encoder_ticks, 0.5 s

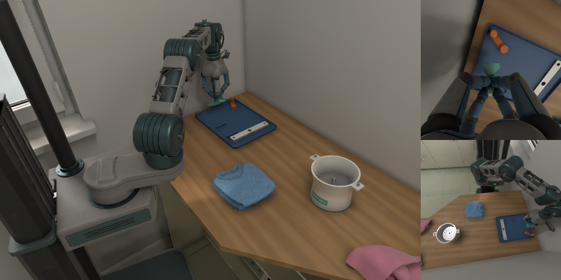R joints 9 -61 52 51 0 76 153, 544 380 106, 0 0 -100, -20 -98 0, 8, tips 0 -14 157, 13 0 157, 0 13 156, -14 0 156. Torso joints 577. Base. Camera 129 -781 793, 24 76 -60, 93 -36 -8
2155,1352,2644,2632,2051,2914,3789,8,0,-14,157,13,0,157,0,13,156,-14,0,156,577,0,0,2048

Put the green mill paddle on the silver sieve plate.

2252,1324,2523,2650,2056,3019,3714,0,0,-1,149,-8,-1,145,0,-6,144,7,-1,144,578,0,0,2048
